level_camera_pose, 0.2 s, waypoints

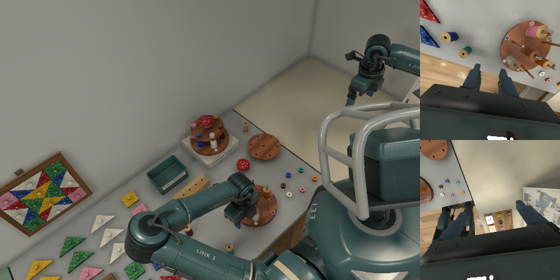R 411 785 770, 0 100 0, 77 0 64, 110. L -7 952 448, 0 100 1, 68 -1 73, 43. Base. Camera 1089, -9 77 64, 99 12 0
R603696442500600500577500564110 L498738362500600501568499573043 B500500500

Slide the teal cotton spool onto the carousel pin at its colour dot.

L491741353500600500562500579043
